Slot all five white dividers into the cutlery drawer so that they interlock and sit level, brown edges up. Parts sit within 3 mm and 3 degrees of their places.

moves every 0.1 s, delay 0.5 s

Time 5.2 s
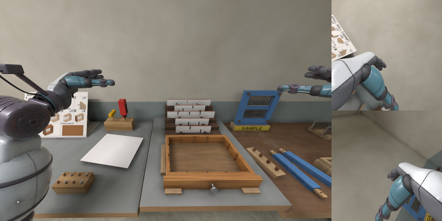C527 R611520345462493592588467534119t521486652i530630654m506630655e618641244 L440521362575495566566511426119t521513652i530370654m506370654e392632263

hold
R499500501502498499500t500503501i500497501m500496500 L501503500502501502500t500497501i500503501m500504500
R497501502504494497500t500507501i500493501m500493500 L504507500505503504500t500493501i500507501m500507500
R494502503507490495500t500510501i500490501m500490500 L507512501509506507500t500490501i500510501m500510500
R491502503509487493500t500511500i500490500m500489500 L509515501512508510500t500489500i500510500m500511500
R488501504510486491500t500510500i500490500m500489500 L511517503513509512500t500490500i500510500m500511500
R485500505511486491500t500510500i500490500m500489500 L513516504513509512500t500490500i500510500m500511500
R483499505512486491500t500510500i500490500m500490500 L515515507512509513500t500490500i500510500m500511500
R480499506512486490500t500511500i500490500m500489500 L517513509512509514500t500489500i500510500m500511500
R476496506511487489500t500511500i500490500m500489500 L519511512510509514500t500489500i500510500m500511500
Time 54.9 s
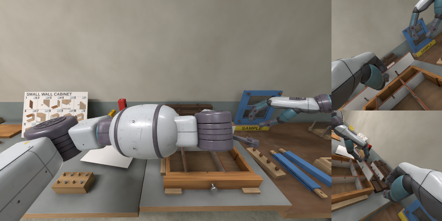C527 R606570356475593526437464569021t522552651i530596655m506590655e674544219 L545579347510591541478542412000t527429643i530410656m506417655e419559318

hold
L500500500
hold
hold
L500507500499501500500
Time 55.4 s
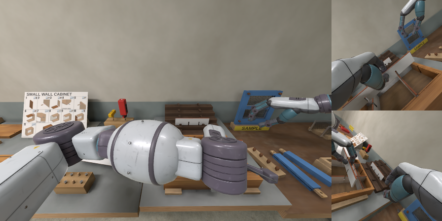C527 R606570356475593526437464569021t522552651i530596655m506590655e674544219 L545586334510591540477542412000t528429643i530410656m506417655e422564318

L501512499499502500500
L501512499500502499500
L500508500e496504498
L500507500500500499500e496502499
L500506500
L499506500
L497504500
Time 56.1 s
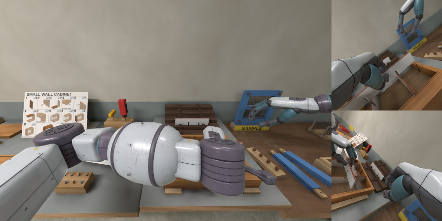C527 R606570356475593526437464569021t522552651i530596655m506590655e674544219 L545588334511591540476541412000t528429643i530410656m506417655e421566318

L498504500
L500504500500500501500
L501505500500500502500
L501504500500500503500
hold
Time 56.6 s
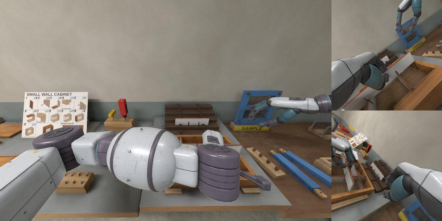C527 R606570356475593526437464569021t522552651i530596655m506590655e674544220 L545592334512591540476542412000t528429643i530410656m506417655e420568317

hold
L500500500
hold
L500501500
L500505500
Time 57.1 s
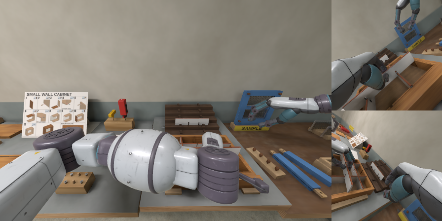C527 R606570356475593526437464569021t522552651i530596655m506590655e674544219 L545595334510591540475541412000t528429643i530410656m506417655e420568317

L500510500
L500514500e499506499
L500516500e499505499
L500516500
L500514500
L500509500
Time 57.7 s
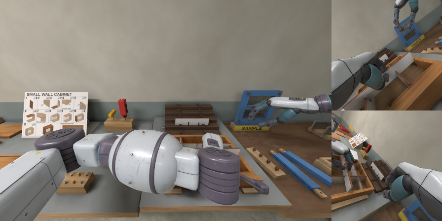C527 R606570356475593526437464569021t522552651i530596655m506590655e674544220 L545596334509591540474541412000t528429643i530410656m506417655e421569317

hold
hold
L500501500t496516507i500495500m500495500
Lt495516507i500493500
Lt495516507i500493500m500495499
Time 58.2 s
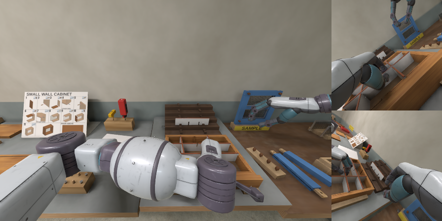C527 R606570356475593526437464569021t522552651i530596655m506590655e674544219 L545603334509591540474541412000t528429643i530409656m506417655e420572316

Lt497511505i500497500m500496500
Lt499505502i500501499
Lt500501501m500499500
hold
hold
hold
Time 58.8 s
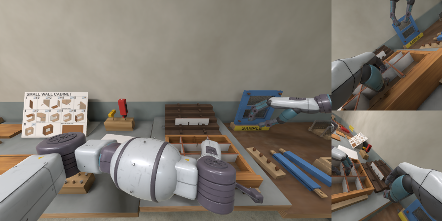C527 R606570356475593526437464569021t522552651i530596655m506590655e674544219 L545604334509591540474541412015t523443649i530403656m506412655e420573316

L500491500
L500480500e501488503
L499469500e500481504
L495464501500501500500e495478503
L482467505500504500500e474480497
R498500501500501500500 L466473511500507500500e451482488
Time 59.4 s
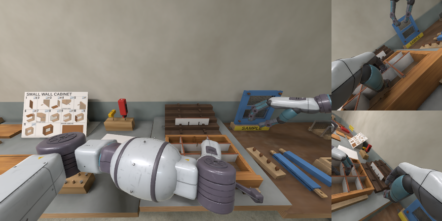C527 R606570356475593526437464569021t522552651i530596655m506590655e674544219 L545604334509591540474541412020t523447651i530404655m506410655e420573316

R488501508500503500500 L453480516499508500500e434487478
R475504515500506499500 L449483516499509500500e428488471
R463508523500509499500 L448486517499510499500e428490464
R456510528500511500500 L449487517499510499500e430490460
R453510531501512500500 L448487517499510499500e435489456
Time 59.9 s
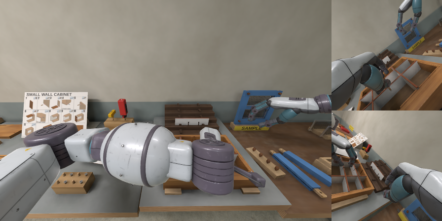C527 R606570356475593526437463569021t522552651i530596655m506590655e674544219 L540588335511591540471541413020t523447651i530404655m506410655e416564317

R452509531501512500500 L448486516499510499500e439487453
R451508530501513500500 L448485516499510500500
R451509530501513500500 L449485517499510500500
R452510531501513499500 L449486517499510499500
R452510532501512499500e476504558 L450487517499510499500e462485455
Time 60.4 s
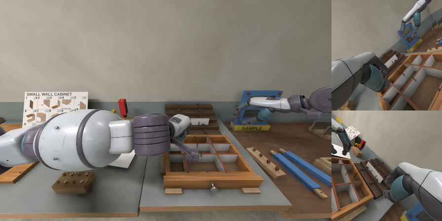C527 R591574366479593529447464577021t522552651i530596655m506590655e673544230 L516580343517592536457540419020t523447651i530404655m506410655e383558302

R451509532501512500500e472504559 L456488515499508499500
R453508530501512500500e469505557 L466490511499506499500
R460508526501511499500e471507549 L481495506
R469507521501509499500e474505539 L493498503
R482504512
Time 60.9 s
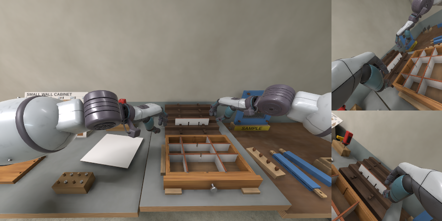C527 R567579381486593533465464586021t522552651i530596655m506590655e666546256 L490573351523592532443539427020t523447651i530404655m506410655e356552279

R494501504501502500500
hold
R500499499
L500500500500501500500
hold
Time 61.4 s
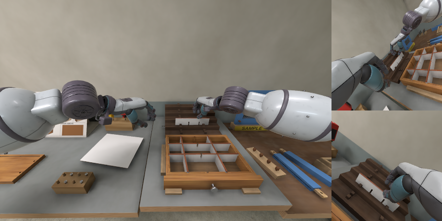C527 R547582394492593535480464591021t522552651i530596655m506590655e652548282 L478569355526592529439539431020t523447651i530404655m506410655e348547267

R500501501
R500501501
hold
hold
R496509499500499500500
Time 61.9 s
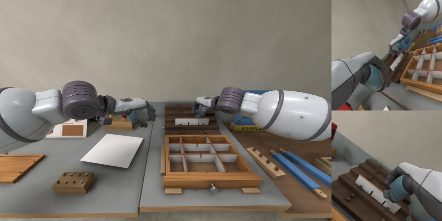C527 R546582395493593536481463591021t522552651i530596655m506590655e651548284 L478570355526592529438539432020t523447651i530404655m506410655e348547267

R493518499500498500500
R494523499
R498519500
R500517499
R500515499
R500510500
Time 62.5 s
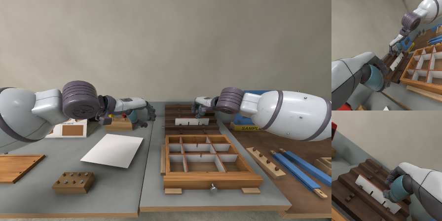C527 R546584395492593536480463591021t522552651i530596655m506590655e650549284 L478570355526592529438539432020t523447651i530404655m506410655e348547267

R500505500
hold
hold
hold
hold
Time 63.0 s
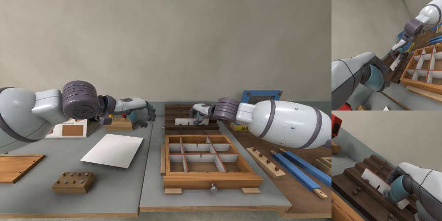C527 R544593395492593536479463591021t522552651i530596655m506590655e650553285 L478570355526592529438539432020t523447651i530404655m506410655e348547267

R501499500
hold
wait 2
Rt502512496i500493500m499494500
Rt503516493i501495500
Rt504516493i500495501m500494500
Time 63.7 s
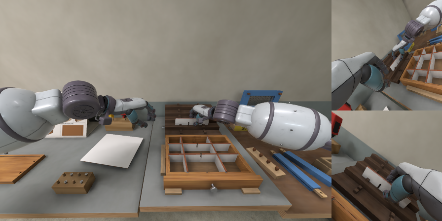C527 R544595395492593536479463591021t522552651i530596655m506590655e650554284 L478570355526592529438539432020t523447651i530404655m506410655e348547267

Rt503512493i500494500m500495499
Rt503512493m501494499
Rt503514491i500492499m500493499
Rt503515490m501492498
Rt502515490m500491497
Rt501514491
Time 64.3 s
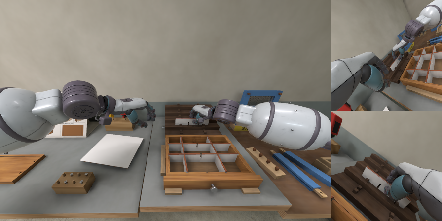C527 R545594395492593536479463591002t525566646i530591655m505585655e650554284 L478570355526592529438539432020t523447651i530404655m506410655e348547267

Rt500512492
hold
hold
R500491499e501492500
R500482499
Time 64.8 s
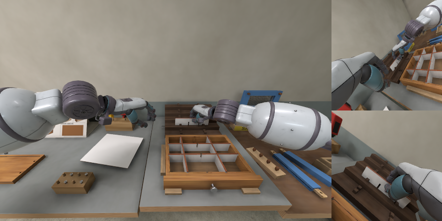C527 R545594395492593536479463591000t527571643i530590656m505584656e650554284 L478570355526592529438539432020t523447651i530404655m506410655e348547267

R500472497500498500500
R500470493500495500500
R501478486500489500500
R502490479500484500500
R503498476500481500500
R502500476500480501500
R501501477499480501500
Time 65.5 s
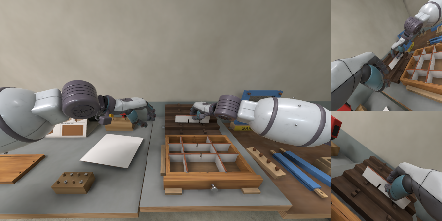C527 R545588394492593536478463590000t527572642i530591656m505584656e650550284 L479569355526592529438539432020t523447651i530404655m506410655e348547267

R501501478499480501500e511493481
R501501479500480501500e510493482
R501500480500480501500
R502501480500480501500
R501502481499480500500
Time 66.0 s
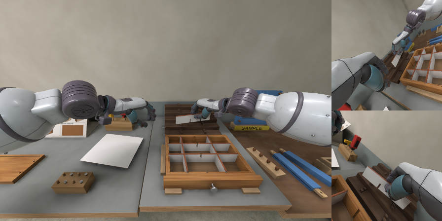C527 R545582384483593533455463581000t527572642i530591656m505584656e657547274 L478569355526592529438539432020t523447651i530404655m506410655e348547267

R501501482499480500500
R500501483499480501500
R500501483500480501500
R501502483500480501500
R500501483499480500500
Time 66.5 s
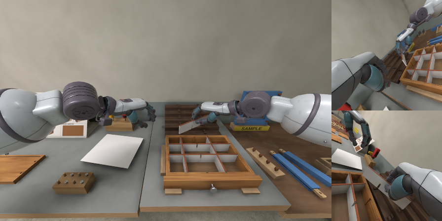C527 R545583373472593525430462561000t527572642i530591656m505584656e661546267 L478570355526592529438539432020t523447651i530404655m506410655e348547267

R500501483499480500500e497503507
R500501483499480500500
R501501484499480500500
R500501484499480500500
R500502483500480500500
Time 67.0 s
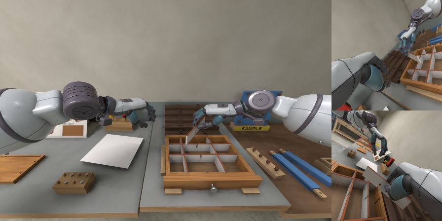C527 R545583364464592515414461534000t527572642i530591656m505584656e662550265 L478570355526592529438539432020t523447651i530404655m506410655e348547267

R500502483500480500500 L500501500
R500503484499481500500
R499508489499485500500e492502513
R499511494499491500500
R499509497
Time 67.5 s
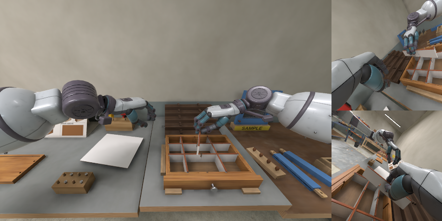C527 R545583354461592502408461503000t527572642i530591656m505584656e660551270 L478569355526592529438539432020t523447651i530404655m506410655e348547267

R500504498
hold
hold
R499507501501499500500
R499513502503499501500
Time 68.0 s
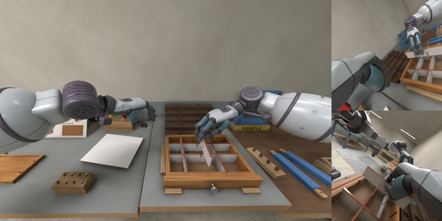C527 R544585348461592492411460477000t527572642i530591656m505584656e656553275 L479570355526592529438539432020t523447651i530404655m506410655e348547267

R499514502503500501500
R500509501503500501500
R500507500502500500500
R500506499
R500506498
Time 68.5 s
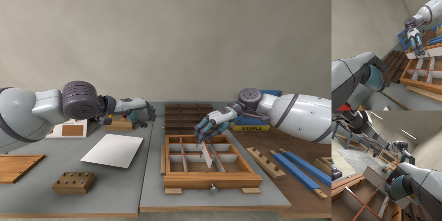C527 R544587347462592491411461476000t527572642i530591656m505584656e656554275 L479570355526592529438539432020t523447651i530404655m506410655e348547267

R500504497
R500504498499500500500
R500504500498500500500
R500505501497500500500
R499505502497500500500
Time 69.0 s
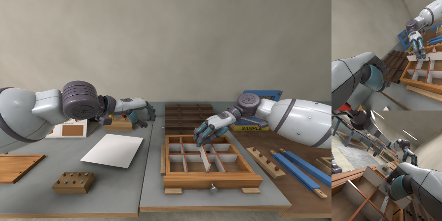C527 R544592348461592495412461475000t527572642i530591656m505584656e656556275 L478570355526592529438539432020t523447651i530404655m506410655e348547267

R500503501498500500500
R500501501
hold
hold
R500505500499500500500
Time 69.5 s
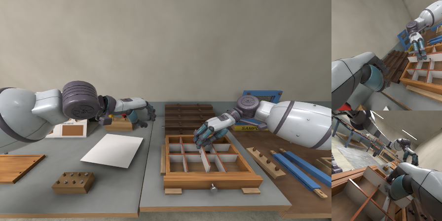C527 R544594347461592493412460476000t527572642i530591656m505584656e656556274 L478570355526592529438539432020t523447651i530404655m506410655e348547267

R500511500
R500515500e499502501
R500516500e499501501
R500515500
R500515500
R500509500
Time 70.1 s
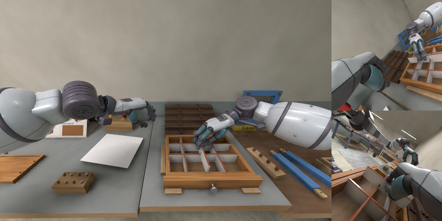C527 R544596348461591491412460477000t527572642i530591656m505584656e656557275 L479570355526592529438539432020t523447651i530404655m506410655e348547267

R500504500
hold
hold
Rt496484508i500505500m500505500
Ri500507500m500505499
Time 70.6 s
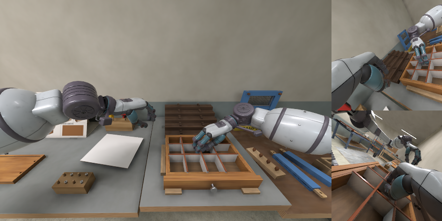C527 R544604348461591490412459477000t527572642i530591656m505584656e655559276 L479570355526592529438539432020t523447651i530404655m506410655e348547267

R500501500t496484507i500507500
Rt497484505i500502500m500504500
Ri500498500m500501501
Rt499489503i500497500m500500501
Rt501496500
Rt502499500m500499500
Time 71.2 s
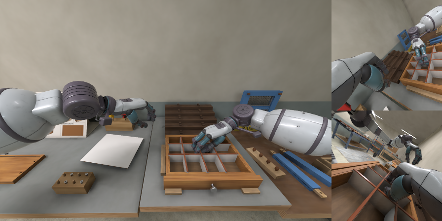C527 R544605348461591490412459477011t524560649i530596656m505588655e655559276 L479570355526592529438539432020t523447651i530404655m506410655e348547267

Rt503502499i500499500
Rt503505498
Rt503506498
Rt502506497
R501499500t496477505i500488499m501493499
R500491500t495462506i500491499m501497499
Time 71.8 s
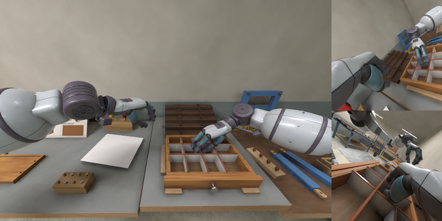C527 R544604348462592491411460477018t523554650i530595656m505589656e655559276 L479570355526592529438539432020t523447651i530404655m506410655e348547267

R501481500t495454506i500498499m500502499
R505470500t496455501i500506499m500508500
R509464499499503501500t499460497i500510499m500510499e506487493
R521463497499509501500t501465496i500511500m500510500e516483476
R532467493500515501500t503473496i500511500m500511500
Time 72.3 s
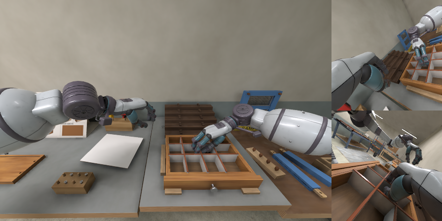C527 R544604348461592490411460477010t525560648i530591656m505588656e655559276 L479570355526592529438539432020t523447651i530404655m506410655e348547267

R540471490500518500500i500510500m500511500
R540474489499519500500t501506502i500509500m500510500
R539475490499520500500t499512504m500506500
R538476491500520500500t500514504
R538477490500519500500t500510502
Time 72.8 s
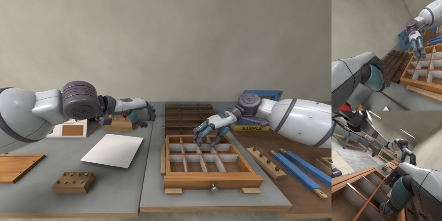C527 R546590347461592492410460481069t519507651i530596654m506596654e658554272 L479570355526592529438539432020t523447651i530404655m506410655e348547267

R538477490500518500500
R533480492500516500500t500504500
R525484494500513500500
R513491497500507500500
R505497499
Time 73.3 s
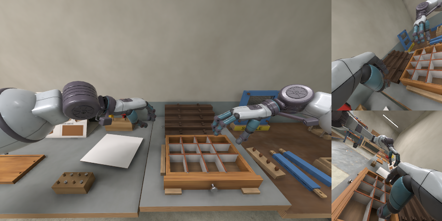C527 R566576343461592505409460512088t521501653i530608655m506608655e670547246 L479570355527592529438539432020t523447651i530404655m506410655e348547267

hold
hold
hold
hold
hold
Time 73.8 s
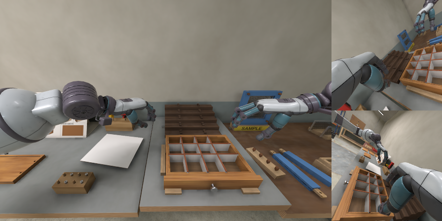C527 R581567340463592514415460535081t521508654i530608655m506609655e673542227 L478570355526592529438539432020t523447651i530404655m506410655e348547267

hold
hold
hold
hold
hold
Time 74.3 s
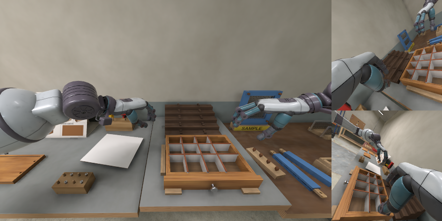C527 R581567340463592514415460534081t521508654i530608655m506609655e673542226 L478570355526592529438539432020t523447651i530404655m506410655e348547267

hold
hold
hold
hold
hold
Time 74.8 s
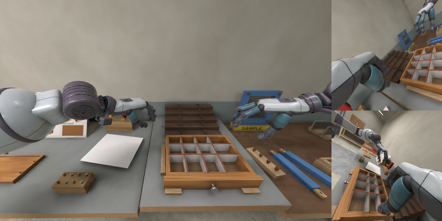C527 R581567340463592514415460534081t521508654i530608655m506609655e673542226 L479570355526592529438539432020t523447651i530404655m506410655e348547267

done
